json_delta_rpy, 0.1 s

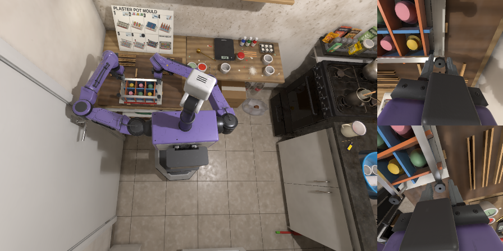R 473 135 97, 0 0 -100, 98 -20 0, 40. L 489 408 96, 0 0 -100, 26 96 0, 32. Base. Camera -181 78 1193, 26 -11 -96, -7 -99 10

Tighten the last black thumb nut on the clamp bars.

{"right": {"position": {"x": -0.8, "y": 0.2, "z": -0.1}}, "left": {"grip": 0.43}}
